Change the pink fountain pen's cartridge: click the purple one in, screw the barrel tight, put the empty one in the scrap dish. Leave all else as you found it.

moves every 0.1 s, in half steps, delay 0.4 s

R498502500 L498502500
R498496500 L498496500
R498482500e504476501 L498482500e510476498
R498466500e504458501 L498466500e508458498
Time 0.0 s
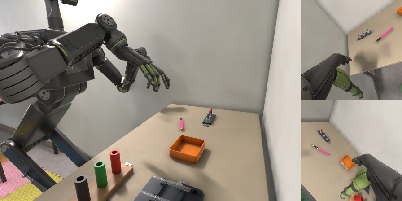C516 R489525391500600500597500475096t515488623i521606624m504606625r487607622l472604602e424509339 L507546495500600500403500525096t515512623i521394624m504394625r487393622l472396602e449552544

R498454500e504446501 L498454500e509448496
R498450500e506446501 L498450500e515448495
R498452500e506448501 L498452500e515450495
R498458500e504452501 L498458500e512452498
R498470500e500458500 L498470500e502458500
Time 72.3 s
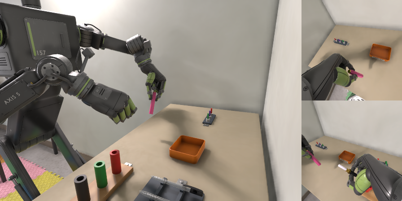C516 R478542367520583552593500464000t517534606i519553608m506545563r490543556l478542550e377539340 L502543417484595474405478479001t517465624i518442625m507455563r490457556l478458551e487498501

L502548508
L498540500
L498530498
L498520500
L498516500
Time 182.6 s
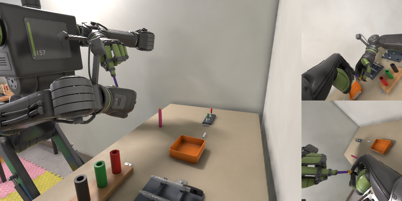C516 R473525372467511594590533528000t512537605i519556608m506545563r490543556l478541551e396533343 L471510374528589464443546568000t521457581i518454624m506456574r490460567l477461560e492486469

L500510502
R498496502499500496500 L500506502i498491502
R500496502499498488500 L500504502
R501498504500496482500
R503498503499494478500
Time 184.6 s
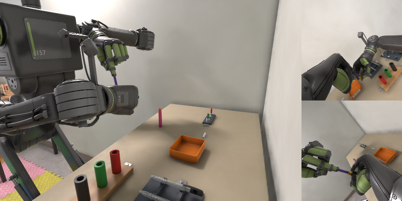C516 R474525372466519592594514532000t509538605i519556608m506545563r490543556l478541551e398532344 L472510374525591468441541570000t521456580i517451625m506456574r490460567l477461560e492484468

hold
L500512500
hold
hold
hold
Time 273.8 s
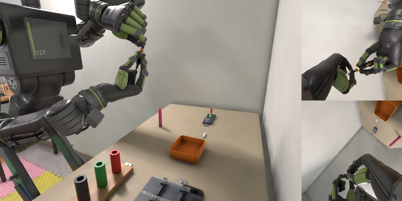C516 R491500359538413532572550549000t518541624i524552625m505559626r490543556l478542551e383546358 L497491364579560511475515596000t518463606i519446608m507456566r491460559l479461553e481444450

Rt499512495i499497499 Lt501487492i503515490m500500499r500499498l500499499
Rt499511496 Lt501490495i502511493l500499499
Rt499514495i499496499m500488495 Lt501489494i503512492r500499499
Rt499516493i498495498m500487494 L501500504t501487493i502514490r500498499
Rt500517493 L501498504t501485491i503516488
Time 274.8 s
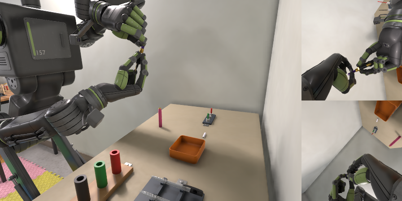C516 R491500359538413532572550549000t517542623i523552625m505559626r490543556l478542551e383546358 L497491365579560511475515596000t518462606i519446609m507455563r490457555l478458551e481444450

Rt499516493 Le495488505
Rm500486493
hold
L501496504
hold
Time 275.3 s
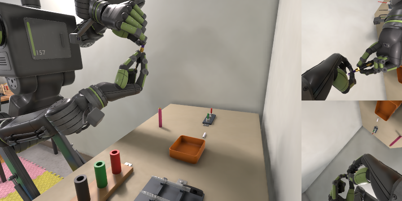C516 R491499359538413532572549549000t517542623i523552625m505559626r490543556l478542551e383546358 L497490365579561511475515596000t518462606i519447609m507455563r490457555l478458551e481444451

L500498502503500497500
L498500500505502495500
L498502500505502493500
L498502500505500495500
L498502498507500494500
hold
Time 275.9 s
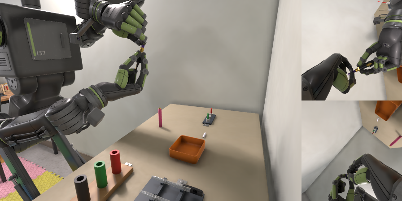C516 R491499359538413532572549549000t517542623i523552624m505559626r490543556l478542551e383546358 L497490365580560512476514596000t518462606i519447609m507455563r490457555l478458551e480443450

hold
hold
Rt499512495i499496499m500489495
Rt500504499i500499500m500496499
Rt500499500i500501500m500501500
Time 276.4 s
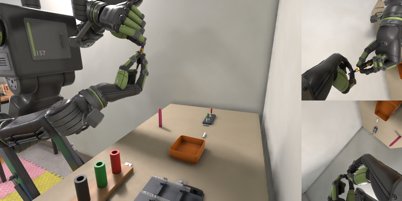C516 R491500359538413532572550548000t517542623i523552624m506559626r490543556l478542551e383546358 L497490364582555514477510597000t518462606i519447609m507455563r490457555l478458551e479443448

Rt500497500i500503500m500503500
Rt500495500i500505500m500505500 L497502503t501486491i503515488
Rt498482500i501517500m500514498r500498504l501498502 Lt501490494i502512491m500499499l500500499
Ri501521500m501514498r500499504l501498503 Lt501492496i502510493
Rt498488501i500514500m501506499r500498507l501498506
Ri499504500 Lm500500501l501500500
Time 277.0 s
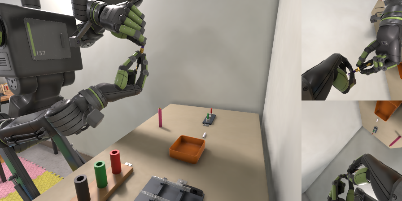C516 R491500359538413532572550549005t518539623i523555625m505563627r490543556l478542551e383547358 L497490364582555514477510597000t518462606i519447609m507455563r490457555l478458551e479443448

Rm500497500r500500504
Rm500498500r500500502l500500502
Ri500499500r500500502l500500502
hold
hold
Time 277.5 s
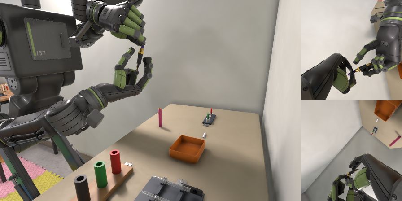C516 R491500359538413532572550549035t515523625i523572625m506572625r490541564l479539557e383547358 L497490364582555514477510597000t518463607i519447609m507454563r490456555l478458550e479443448

Rr500500501
R498502502
R498506500e497494484
R494518499e490494480
R489530496e488498490
R487544495e488504502
R484552493
R485552495492502502500
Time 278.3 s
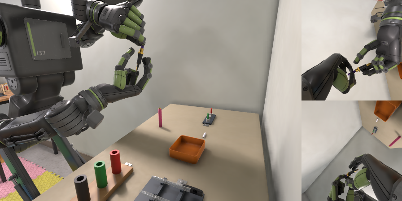C516 R490501359538413532572550548034t515523625i523571625m506571625r490541566l478539559e382546356 L497490364582556514477511597000t518463607i519447609m507454563r490456555l478458550e479443448

R485546497482506504500
R485538499467512507500e474500485
R486530503453516508500
R487524505444518508500
R489522506440516509500
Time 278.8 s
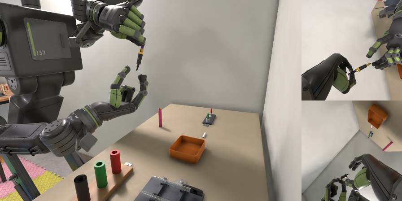C516 R487514357540416537572554544034t515523625i523571625m506571625r490541566l478539559e377548357 L497491364582556514477510597000t518463607i519447609m507454563r490456555l478458550e479443448

R489520506438514507500
R491520506438512505500 L499504506498500498500
R491520506437508503500 L496514511491502498500
R491520508437504501500 L494526520485502499500
R492520510437502501500 L491538526479500498500
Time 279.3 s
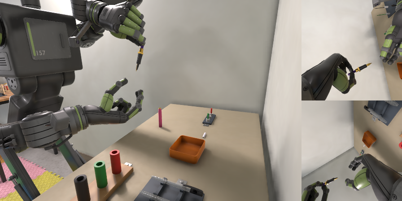C516 R484521359553446565571570501034t515523625i523571625m506571625r490541566l478539559e367545347 L497490364582555514477510597000t518463607i519447609m507454563r490456555l478458550e479443448

R492520510436498499500 L488546531473500498500
R491518508436494499500 L487550534469500496500e520532516
R492518510436492499500 L487550534469500498500
R492520510436488499500 L487550534471500498500e522554516
R494520509438484499500 L487550534471500500500t501491495i503511492l500500501e525570523
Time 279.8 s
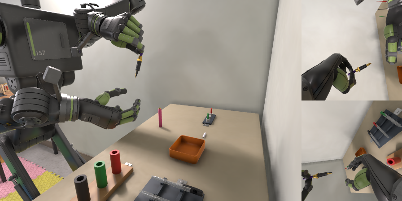C516 R482528361556491582570558459034t515523625i523571625m506571625r490541566l478539559e363538336 L495498368583555504478526594000t518463607i519447609m507454563r490456555l478458550e483449451

R494520511440480498500 L487550534469500500500t501490495i503512491
R495518513441476500500 L489548533469500500500
R495518513443474502500 L489548533469502500500
R495520513443472502500 L486550532470502502500
R495520515446468503500 L488548531472502504500
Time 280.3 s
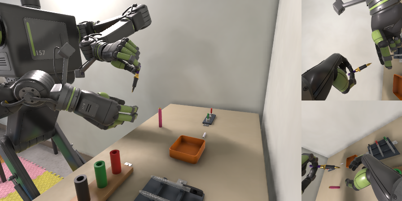C516 R480534363546539580577528442034t515523625i523571625m506571625r490541566l478539559e365532330 L491511376584553488479551583000t518463607i519447609m507454563r490456555l478458551e489465456

R495518513452468504500 L490544529474502503500e504562530
R496516509464476504500 L490534522478500503500e502558528
R497512507476486503500 L493524516486500503500e499542523
R499504506488492501500 L495510507494500501500
R499502504 L499504504
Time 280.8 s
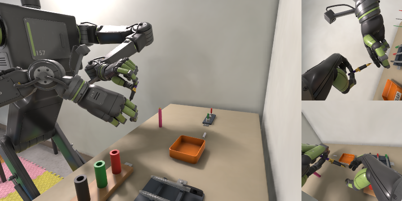C516 R478541366525576560590503457034t515523625i523571625m506571625r490541566l478539559e373526325 L488523383582550472480571567000t518463607i519447609m507454563r490456555l478458551e491482461

hold
hold
hold
Rt500496501i500505502m500496498
Rt500486502i498516503m499483487
Rt500474500i496526500m499474469
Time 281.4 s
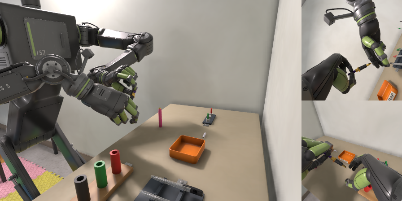C516 R478542366521583552593499464034t515523625i523571625m506571625r490541566l478539559e375524324 L487526385582549469479575562000t518463607i519447609m507454563r490456555l478458551e490489464

Rt500471498i495527497m500477460
Rt500478497i494518496m501490469
Rm501498481
Rm500500491
Ri499501500m500500495
hold
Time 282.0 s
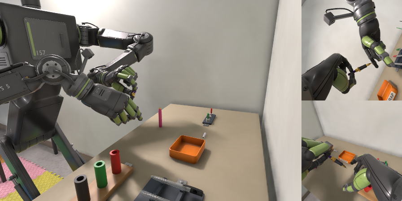C516 R478542366521583552593500464062t515495625i519601625m506543588r490541566l478539559e375524324 L487526385582549469479575563000t518463607i519447609m507454563r490456555l478458551e490489464

hold
hold
hold
hold
hold
hold
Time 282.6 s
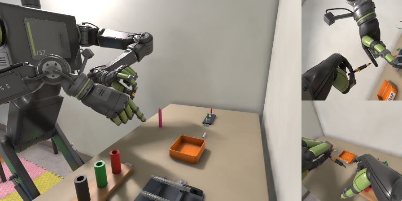C516 R478542366521583552593500464072t515488623i516606624m506543575r490541566l478539559e375524324 L487526385582549469479575563000t518463607i519447609m507454563r490456555l478458551e490489464

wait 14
Rt500514502i500493502 L498504498
Rt500517500i499489502 L497506495e499510504
Rt500516497i500486501 L494510489e498516502
Rt500512490i500488495 L493514485e495520497
Rt501512484i500490490 L490516482
Rt501510487i501488483 L490518482
Rt501512492i501489487 L490518482500502500500
Rt501510497i501490492 L492518481
Rt501506499i501491498 L490518484502502500500
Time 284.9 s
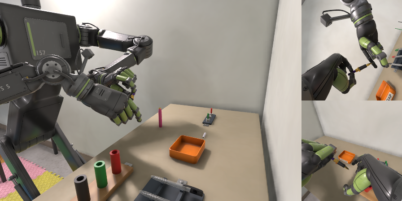C516 R478542366521583552593500464041t515509618i515587623m506543575r490541566l478539559e375524324 L486528382582549469479575563000t518463607i519447609m507454563r490456555l478458551e489494463

Rt500501499i501495499 L490516484
Ri501496500 L494512489
Ri500499500 L494508493
Rt500501500i499500500
Rt500502499i500497499m500500499r500500499
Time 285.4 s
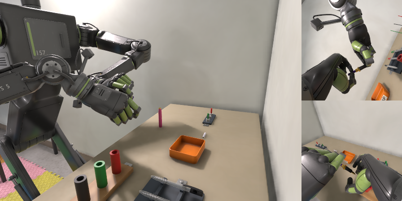C516 R478542366521583552593500464018t517524607i517571608m506543575r490541566l478539559e375524324 L484533376582549469480574564000t518463607i519447609m507454563r490456555l478458551e487498458

Rt500502500i500499500m500501500r500499500 L500502502
Rt500503499i500496499m500500499r500500499
Rt500501501i500501501m500500501r500500501
hold
hold
L497502505
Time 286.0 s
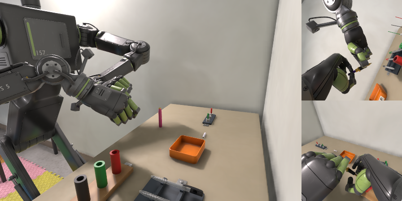C516 R478542366521583552593500464016t517525606i517568607m506544574r490540566l478539559e375524324 L483534374581549469480574564000t518463607i519447609m507454563r490456555l478458551e486499457

L495502505
hold
Le503486495
hold
hold
Rt501505500i501495500
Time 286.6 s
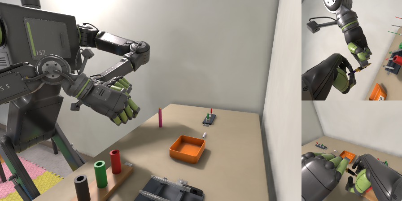C516 R478542366521583552593500464015t517526607i517568608m506543575r490540566l478539559e375524324 L483534375581549469480574564000t518463607i519447609m507454563r490456555l478458551e486499457

R498500502
Ri500495500
Ri500495500
Ri500495500
Rt500502500i501495500
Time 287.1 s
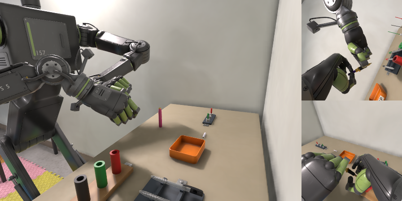C516 R478542366521583552593500464010t517529607i518565608m506543575r490540566l478539559e375524324 L483534375581549469480574564000t518463607i519447609m507454563r490456555l478458551e486498456

Rt500503500i501495500
Rt500504500i501495500
Rt500504500i500494500
Rt500499499i500499499
Rt500501498i500497497m500500499r500500499
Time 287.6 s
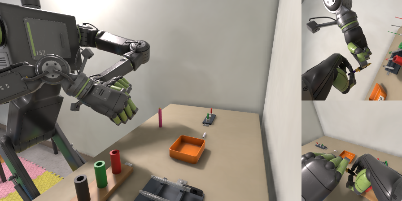C516 R478542366521583552593500464003t518532607i519558608m506543575r490540566l478539559e375524324 L483534375581549469480574564000t518463607i519447609m507454563r490456555l478458551e486498456

Rt500504497i501495496m500500497r500500497l501500497 L498500502
hold
Rt500505498i501495498m500500497r500500497
Ri501494498m500500497r500500497l501501497
Rm500500497r500500497
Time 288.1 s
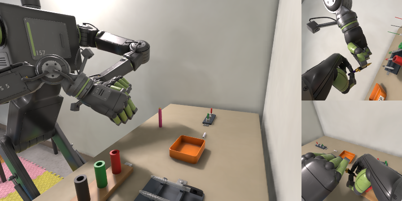C516 R478542366521583552593500464001t518534606i519556608m506543574r490540565l479539559e375524324 L483534375581549469480574564000t518463607i519447609m507454563r490456555l478458551e486498456

Ri501494497m500500497r500500497
Rm500500497r500500497l500500498
hold
Rm500500497r500501497l500500498
R499502504
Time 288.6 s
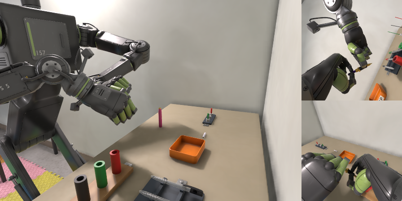C516 R478542366521583552593500464000t518534606i519555608m506544568r490540560l479540554e375524324 L483534375581549469480574564000t518463607i519447609m507454563r490456555l478458551e486498456

Rm500500497l500501499
hold
Rm500501498r499501499l500501499
hold
Rt501508496i502492495r499502499
Rt501509496i502491495
Rt501510495i502490494
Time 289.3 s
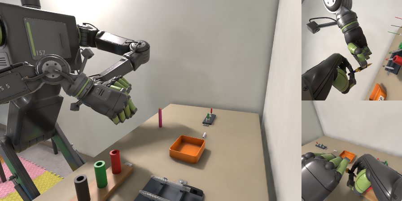C516 R478542367521583552593500464000t518534606i519555608m506544563r490542556l478541551e375524324 L483534375581549469480574564000t518463607i519447609m507454563r490456555l478458551e486498456

hold
Rt501509496 Li503513490
Lt501488494i503515488
R499502504500500500500 Lt502486493i504516487
Lt501493497i502509494
L501502504t499500500i499500500
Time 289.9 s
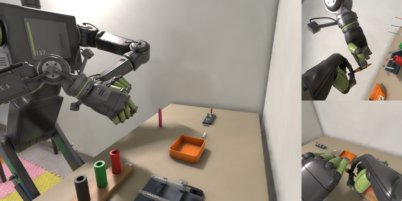C516 R478542366521583552593500464000t518535606i521555608m506545563r490543556l478541551e375525324 L483534375581549469480574564000t518463607i519447609m507454563r490456555l478458551e486498456

L503502503t500502500i500498500
R498500502 L503502503t500505500i499496500
L503502503t500511499i498487499m500500502r500501502l500501501
Lt499514500i498486499m500501506r500503504l501502505
L501500506t500509500i499490499r500502504l500501503
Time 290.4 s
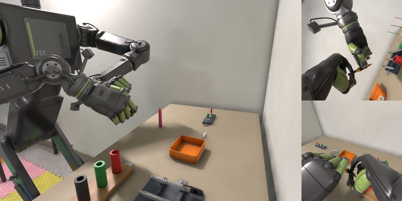C516 R478542367521583553593500464000t518535606i521555608m506545563r490543556l478541551e375525324 L483534375581549469480574564000t517464607i519446609m507454563r490456555l478458551e486498457

L502496510t500501500m499500506r500502507l501501505
L506490517t500497500m499501505l501501504
L510482527m500501505e512494538
L511474534r500500502l500501502e515494550
L515472540i500501500m500500502r500500502l500500502
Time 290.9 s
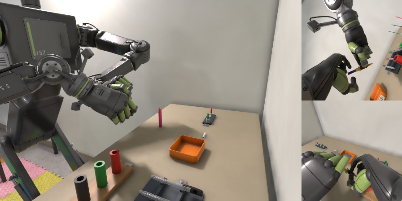C516 R478542367521583553593500464000t518535606i521555608m506545563r490543556l478541551e375525324 L483534376581549469480574564018t517477606i517432607m507455568r490459560l478460554e486498457

L514476536
L509484525
L503492514
Rt502509496l500501500
hold
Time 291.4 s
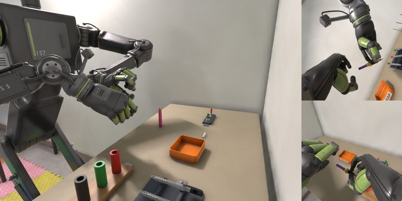C516 R478542367521583552593500464000t518535606i521555608m506545563r490543556l478541551e375525324 L487527385581549469479574564014t517474606i517432607m506456574r490460566l479461560e490495469

hold
Lt500501501i499499502
Lt501506509i498491511
Lt500519517i497477517
Lt500531515i499470513
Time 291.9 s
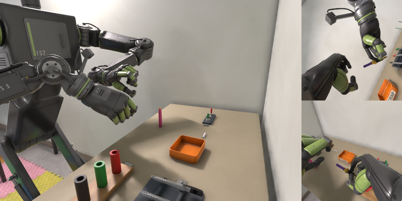C516 R478542367521583552593500464000t518535606i521555608m506545563r490543556l478542551e375525324 L487526386581549469480574564014t517474606i517433607m506456574r490460566l479461560e490495471

Lt501531507i501476505
Lt499519501i501486500
Lt498508499i501493499
Lt497503499i500497499
Rt503510495i500490493
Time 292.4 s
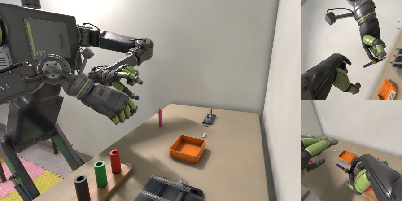C516 R478542367521583552593500464000t518535606i521555608m506545563r490543556l478542551e375525324 L487526386581549469479574564059t517503624i515401625m506456574r490460566l479461560e490495471

hold
hold
Ri502491495
L501498504t500486502i500508501
L501492506t500482502i500512501
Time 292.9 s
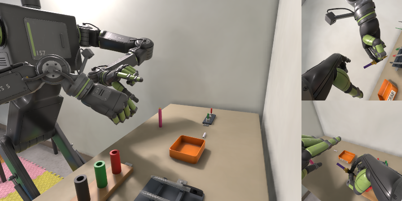C516 R478542367521583552593500464000t520535606i519555608m506545563r490543556l478542551e375525324 L487526386581549469479574564071t515512623i515396624m506456574r490460566l479461560e490495470

L504484509500498500500t500484501i500511500
L510476516499496504500t500489500
L519478521499490513500t500489500i500508499e507476521
L530496524497480523500t500493500i500512500e504486518
L539514529497470533500t500495500i500506500e502498518
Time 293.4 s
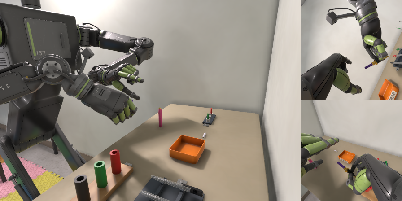C516 R478542367521583552593500464000t520535606i520555608m506545563r490543556l478542551e375525324 L488525387581549469479574564052t515498625i515407627m506456574r490460566l479461560e490494471

L544530534497464542500t500497500i500505500e501508522
Rt500509495i501490494 L545538539495462546500t500496500i500505500l500500499e500510529
L542542544495462546500t500501500i500501500l501500500
L539544551497464546500t500493499i500509499m500500499r500500499l500500499
L534546556497464546500t500501500i499499500m500501500r499500500l500500501
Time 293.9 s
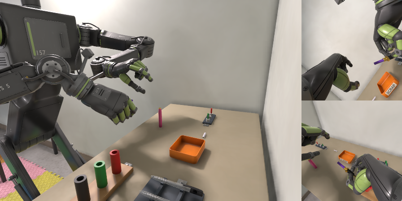C516 R478542367521583552593500464000t520535606i520555608m506545563r490543556l478542551e375524324 L495524393574565481454569556034t515486625i515419625m506456574r490460566l479461560e491492476

L529546559495464544500m500501500
L524548564495464546500t500503500i500496500m500500501r500500501e494504548
L520546567495466546500e495494552
L514542567495468542500
L511538561494472538500l500500499
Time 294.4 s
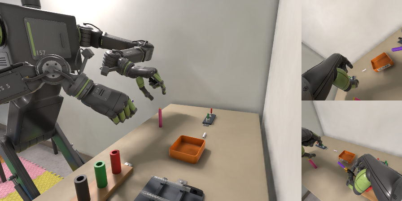C516 R478542367521583552593500464000t520535606i519555608m506545563r490543556l478542551e375525324 L505536407543590499414541530027t515482624i515424625m506457574r490460566l479461560e490497485

L506526546496480529500
L502516528497488517500
L501508512499494506500
L499504504
hold
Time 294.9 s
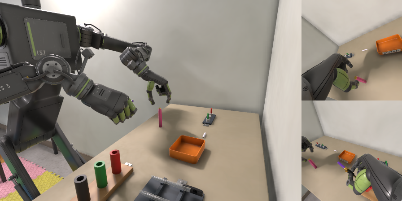C516 R478542367521583552593500464000t520535606i519555608m506545563r490543556l478542551e375525324 L508548424505600501400505502030t515484624i515422625m506457575r490460567l478461560e487499499

hold
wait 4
L498506498500498500500t500499500
L497512497t501490499i501509499m500500498r500500498l501500499
L496520499500496500500t500496500i500504500m500500499r500500499l501500500
Rt499510495 L496526499t501489499i501511499m500500499r500500499l500500499
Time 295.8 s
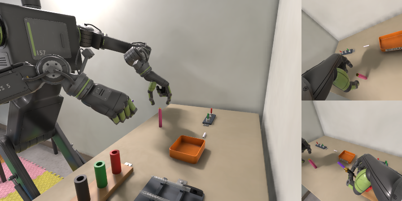C516 R478542367521583552593500464000t520535606i519554608m506545563r490543556l478542551e375525324 L508549426500600500400500498030t515485624i515422625m506457575r490460567l478461559e486499503

L496530501t500500501i499500500m500500501r500500501l500500501
L498530500t499503501i499498501
L498528500i499495501
L498526500t500503500
L498522500
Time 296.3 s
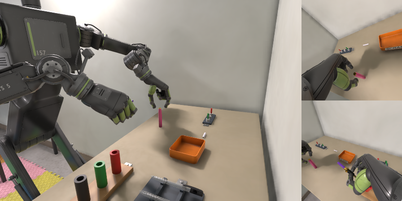C516 R478542367521583552593500464000t519535606i519555608m506545563r490543556l478542551e375525324 L507553426500600500400500495018t516476624i516430625m506457573r490460565l479461559e486501501

L498514500
hold
hold
L500502500
hold
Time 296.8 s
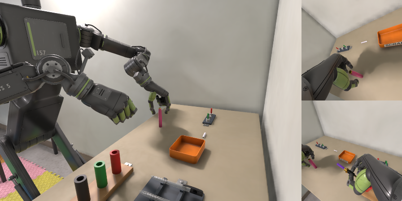C516 R478542367521583552593500464000t518535606i519555608m506545563r490543556l478542551e375525324 L507560426500600500400500495024t515481625i515426626m506457574r490460566l479461560e485504501

Lt500493500i500506500
Lt500497500i500503500
Lt500489498i501511498m500500498r500500498l500500499
Lt500495500i500506500m500499500r500500499l501500500
Lm500500501
Lt500499501i500502501m500500501r500500501
